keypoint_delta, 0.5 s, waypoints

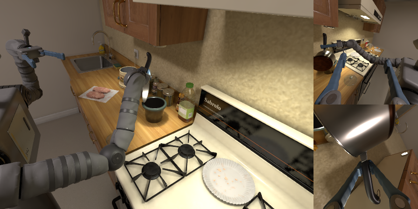R -57 371 920, 14 20 97, -91 -35 20, 11. L -493 258 751, 87 7 -49, -49 -2 -87, 124. Camera 704, 1 55 84, 100 -2 0

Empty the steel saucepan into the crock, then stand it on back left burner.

R524501494486497502506499498 L500500500
